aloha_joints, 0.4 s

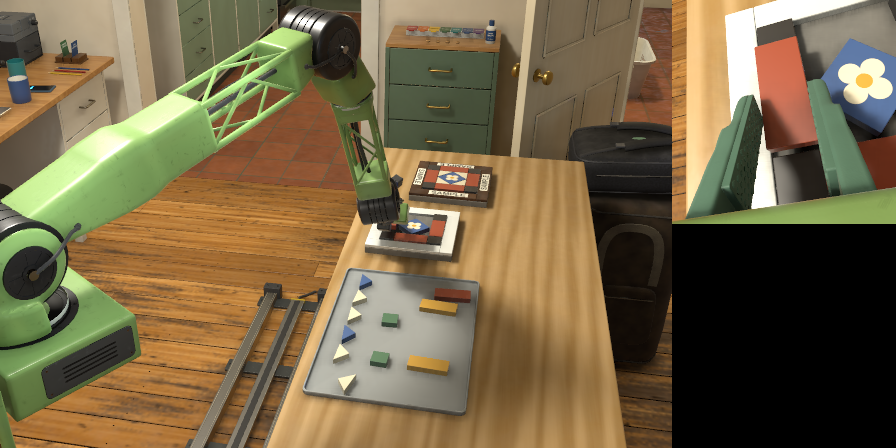R joints -2 73 89 -39 -39 -166, 1086 139 876, 69 42 -59, 52 -85 0, 33. Torso joints 899. Base. Camera -309 -1047 1886, 62 61 -49, 70 -71 -1
[-0.042, 1.268, 1.554, -0.682, -0.676, -2.896, 0.32, 0.899, 0.000, 0.000, 0.000]

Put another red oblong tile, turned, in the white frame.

[-0.041, 1.270, 1.554, -0.685, -0.678, -2.894, 0.28, 0.899, 0.000, 0.000, 0.000]
